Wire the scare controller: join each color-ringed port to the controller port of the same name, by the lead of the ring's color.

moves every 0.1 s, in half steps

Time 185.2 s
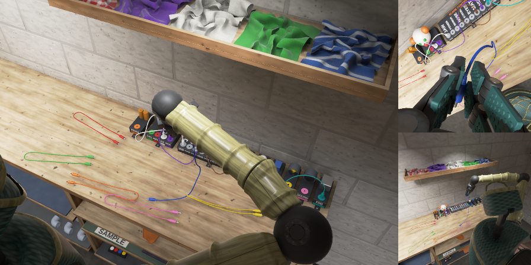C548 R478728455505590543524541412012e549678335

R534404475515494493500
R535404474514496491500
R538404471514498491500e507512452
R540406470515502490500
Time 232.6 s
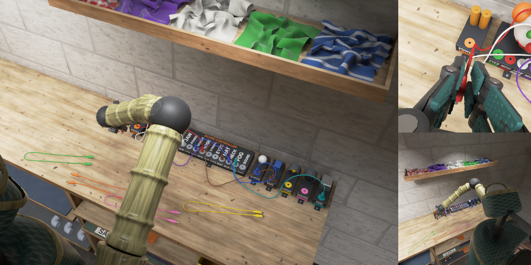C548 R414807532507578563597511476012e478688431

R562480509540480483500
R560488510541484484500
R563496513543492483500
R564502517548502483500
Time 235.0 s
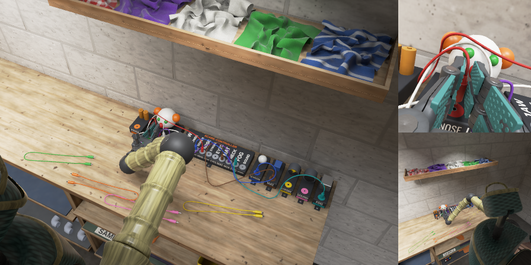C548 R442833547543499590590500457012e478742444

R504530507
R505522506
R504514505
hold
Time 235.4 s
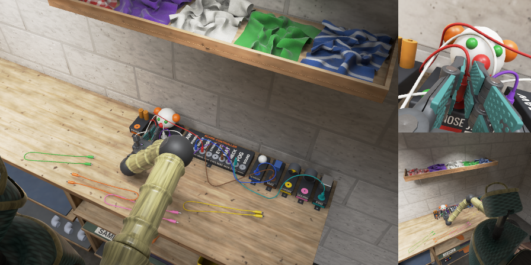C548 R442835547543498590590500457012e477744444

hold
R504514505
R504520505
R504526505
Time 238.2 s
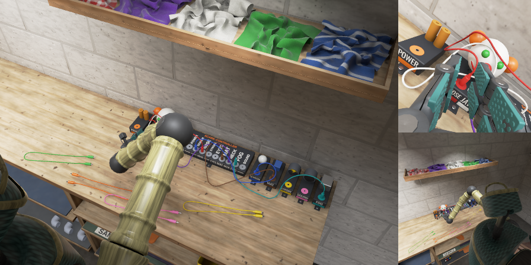C548 R430825532529530591592465482022e477715441

R450472477457482479500
R441476476455480480500
R433478478456480482503
R428480479458478480500e425420487
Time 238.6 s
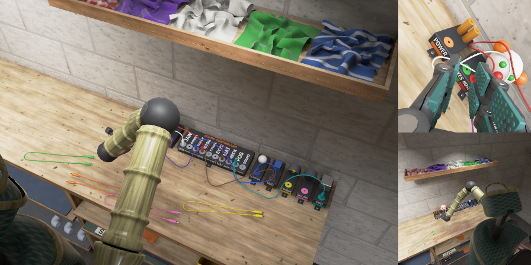C548 R415819526522557579585448513025e463692437

R424486480458476480500
R418490482459474482500
R414494483460474483500
R414498483462472485500
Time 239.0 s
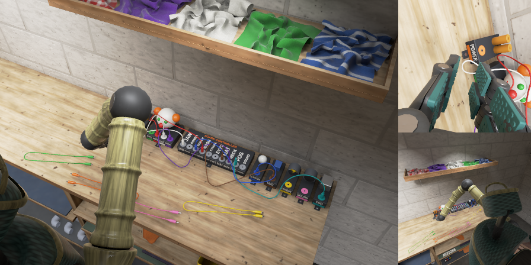C548 R399818523517574565573446541025e448683436

R415504485460470486500
R419508487461468488500
R425512487462466492500e496526514
R431518489462464495500
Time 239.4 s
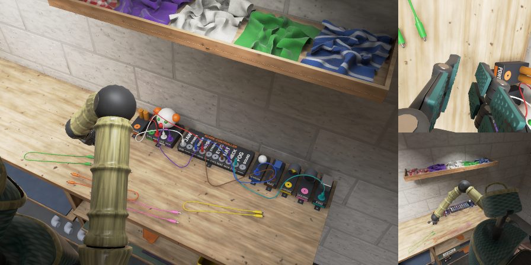C548 R381820520510589545555457572025e438683436

R444522492463464497500
R451526494463464497500
R459526495463464499500
R468528493464464501500
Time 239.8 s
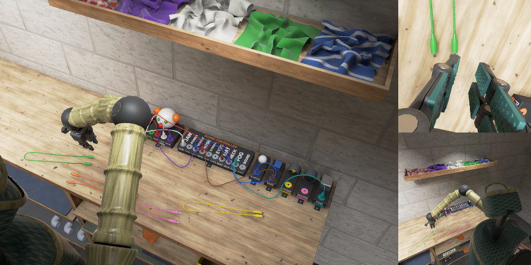C548 R370825518502598520532480593025e446699443

R479528494469464500500
R487526497473468499500
R490520498479476499500
R493514498486484501500
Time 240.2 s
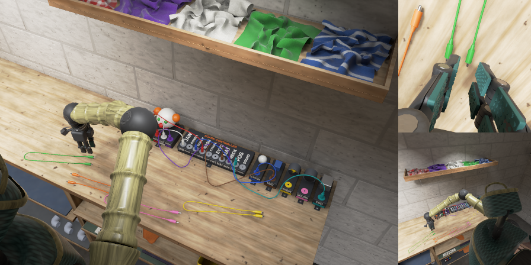C548 R367830518500600502511498599025e448715447

R499506498493490501500
R502502499
hold
hold
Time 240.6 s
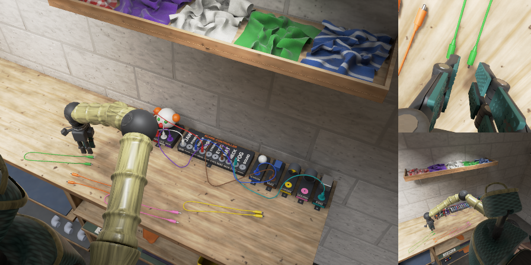C548 R367831517500600500508500600025e449718448

R494508502
R488520507
R476540512
R469558515500502500500
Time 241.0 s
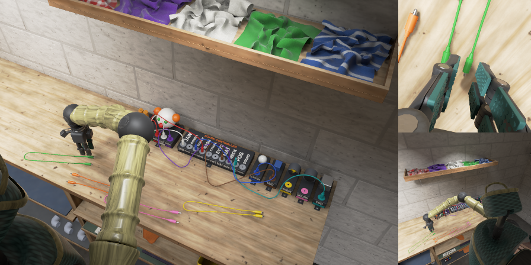C548 R364837519500600500509500600025e445722449

R472566513
R482564510
R491548505503500500500
R498530501
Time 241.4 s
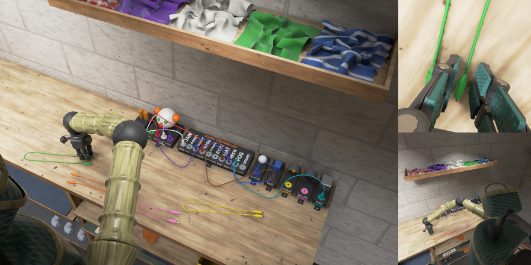C548 R360849521500600500509500600025e439734450

R499514498
hold
R499504498500500500475
hold
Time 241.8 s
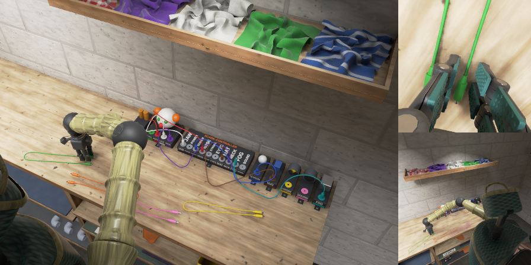C548 R360850521500600500509500600022e439734450

hold
hold
hold
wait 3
R500492500e496490501
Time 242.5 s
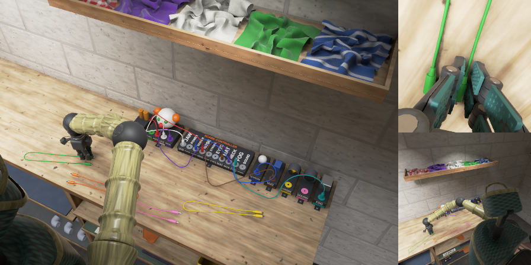C548 R360850521500600500509500600011e439734450

R500476500
R503448500506504498500
R509426498512510495500
R520408496519516492500
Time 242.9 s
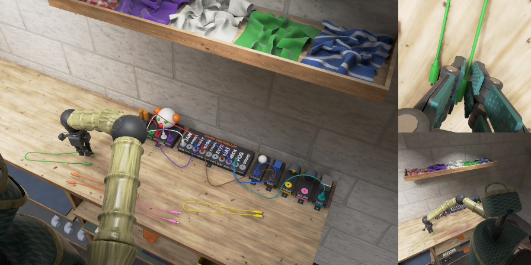C548 R361840521502600505513495599011e440724449

R533402493526524491500e504372473
R552406491531526493500e508362462
R565416488532526495500
R578426485530526499500
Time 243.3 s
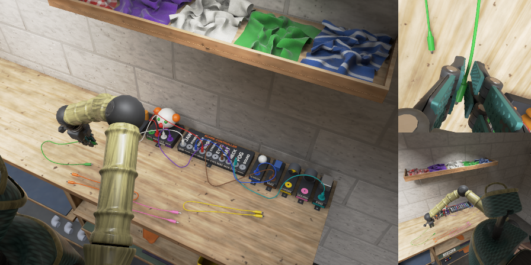C548 R374818519511595529532469589011e443689439

R585436484528526500500
R591446485529526504500
R595454484528526508500
R600460483526526510500
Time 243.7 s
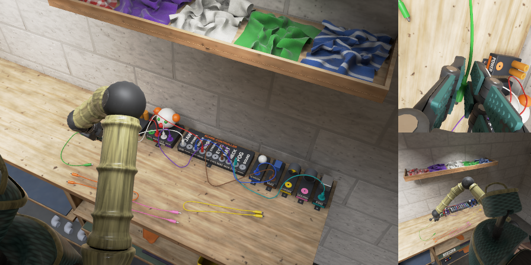C548 R392808516514588545548454575011e447673430

R600466483527526511500
R603472483526528512500
R604476484526528515500
R605480486526528515500
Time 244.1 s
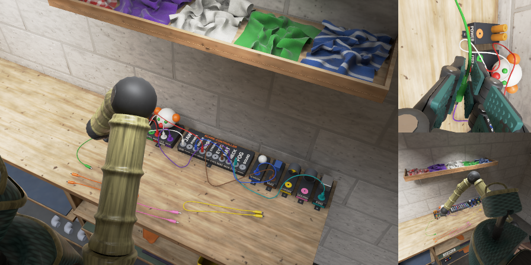C548 R414801512516579559566447553011e458663421

R608482486527530517500
R608486486527530517500
R608490486527528517500
R606494487528528515500
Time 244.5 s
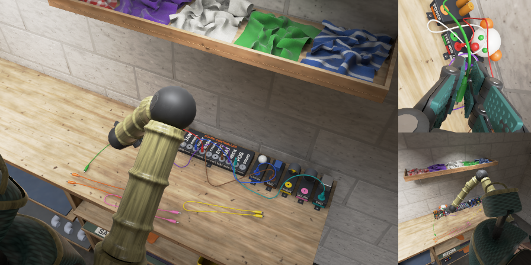C548 R438798509521569570582449527011e483667415

R608496489530528517500
R608500489528526516500e607548466
R609502491528526515500e600552464
R607506492528526516500e597560464
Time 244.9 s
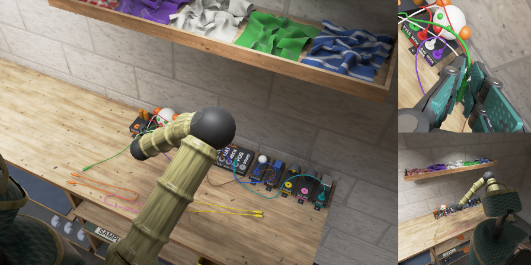C548 R462798507528556578590457499011e508678408

R610510495530524514500e593564462
R608514496533522512500
R607518500536520512500
R605524504536518512500
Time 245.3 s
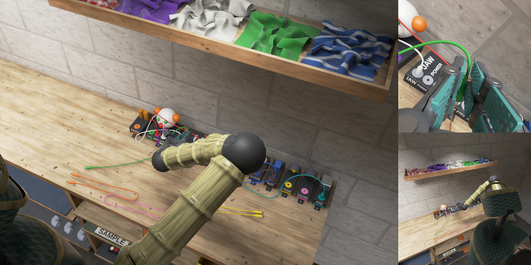C548 R488801507537537585592472472011e531698397

R603530508539516509500e565592472
R596538516543512508500e553602482
R588548526546508509500e540614495
R568562529543504508500e523614509
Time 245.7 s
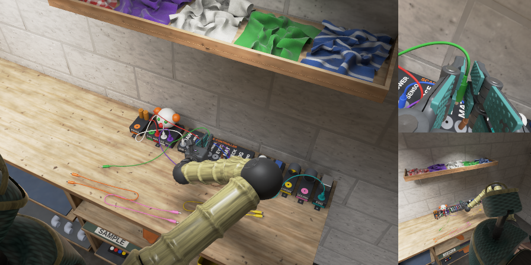C548 R507808510542515589590489459011e539715395

R545574530539502507500e505610525
R521578522524502504500e491590530
R503574510508500501500e488564526
R495552497e490542519
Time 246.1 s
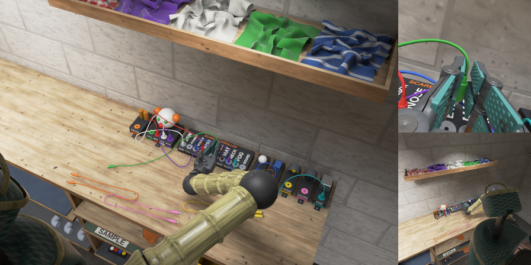C548 R513825515543500590590500457011e539735400

R491528489500500500500e495522509
R492512491
hold
hold
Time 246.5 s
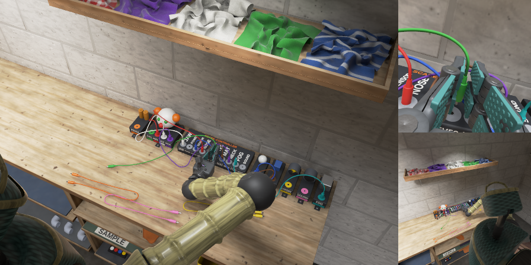C548 R512829513543500590590500457011e538737401

hold
hold
hold
R500498500
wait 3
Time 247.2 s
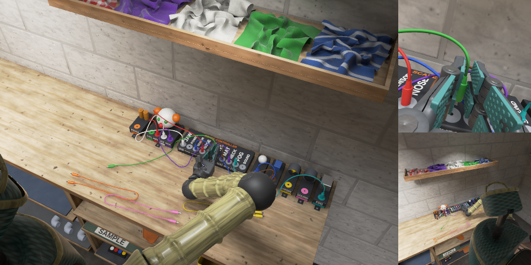C548 R513829513543500590590500457011e539737401

R498508501
R498516504
R498524504
R500528503
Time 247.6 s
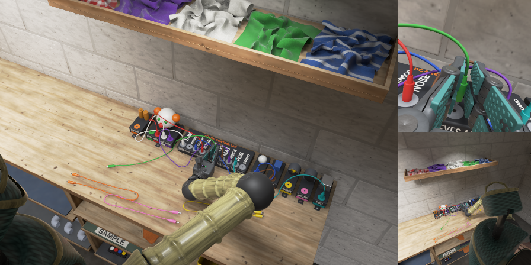C548 R512832514543500590590500457011e538739402

R500524500
R499516498
hold
hold
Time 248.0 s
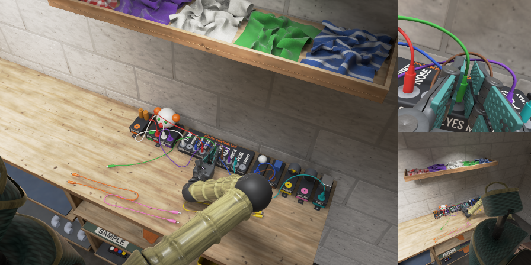C548 R512835513543499590590500457011e537742403

hold
R500516500
R500522500
R500526500
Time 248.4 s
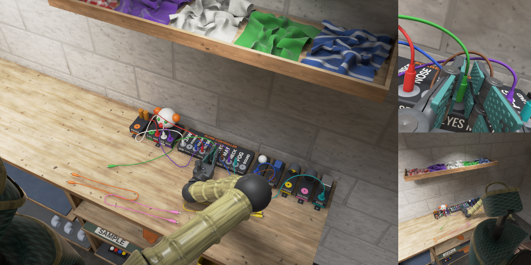C548 R512835513543498590590500457011e537743403

R500530500
R500528500
hold
hold
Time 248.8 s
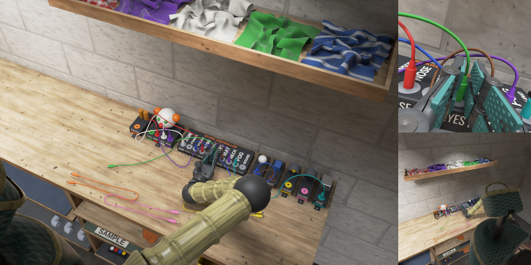C548 R512836513543498590590500457011e536744404

R500516500
R500510500
R500502500
R498496501
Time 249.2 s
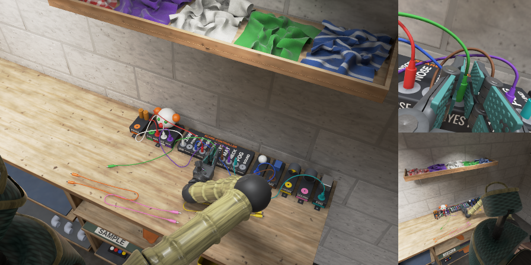C548 R512836513543499590590500457011e537744403

R498496501
hold
hold
R500496500500500500511
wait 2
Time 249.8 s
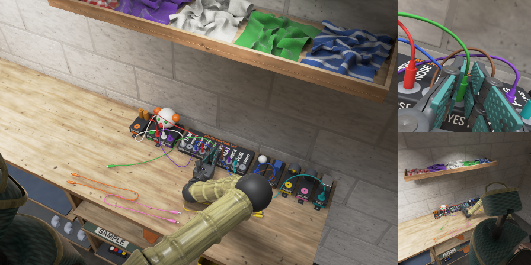C548 R512836514543500590590500457011e537743403

hold
hold
hold
R495502494
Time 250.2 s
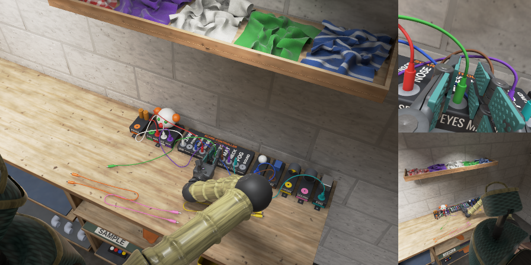C548 R512835514543500590590500457023e537742403

R491500486
R483492470500498503500
R473484452496496508500
R466472453490492516500e528456461
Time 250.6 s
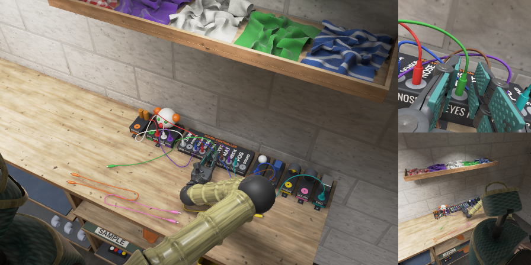C548 R509834507542502591591502458023e540740400

R459456463482486528500e530430452
R447450476475482536500
R432450484471482537500
R417456488467486535500
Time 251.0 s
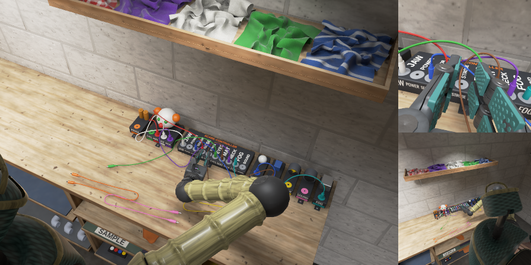C548 R498825501528527592593518467023e545725390

R407462494464490535500
R399470500463494531500e464412522
R396474503462498526500
R393480505459504523500
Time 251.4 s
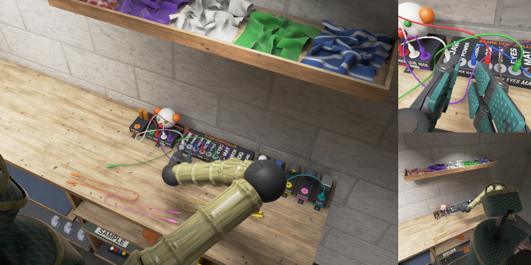C548 R477818500515555582589530464023e539708393

R391484507458508522500
R393488508461512519500
R395492511462514516500e388424572
R395496511462518516500
